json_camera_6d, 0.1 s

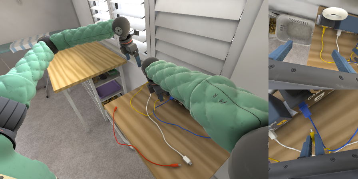R 142 47 712, 32 69 65, 27 59 -76, 10. L -3 -169 790, 29 66 70, 55 49 -68, 110. Camera 575, -12 -76 -64
{"right": {"position": [0.142, 0.047, 0.712], "rotation": [0.907, -0.420, 0.000, 0.274, 0.591, -0.759], "gripper": 0.010}, "left": {"position": [-0.003, -0.169, 0.790], "rotation": [0.785, -0.578, 0.221, 0.550, 0.486, -0.680], "gripper": 0.110}}

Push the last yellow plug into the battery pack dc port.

{"right": {"position": [0.133, 0.024, 0.739], "rotation": [0.851, -0.512, 0.121, 0.427, 0.539, -0.726], "gripper": 0.000}, "left": {"position": [-0.003, -0.169, 0.790], "rotation": [0.785, -0.578, 0.222, 0.549, 0.486, -0.680], "gripper": 0.110}}
